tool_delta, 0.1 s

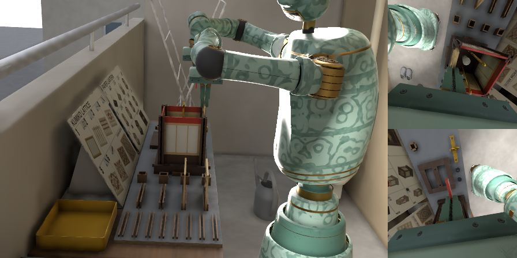R 25 369 1784, 0 100 -1, 100 0 0, 4. L 54 403 1551, -1 100 1, -100 -1 -1, 4. Base. Camera 1415, 1 31 95, 100 -4 0

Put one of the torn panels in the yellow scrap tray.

R500500500500500500496 L500500462500500500497
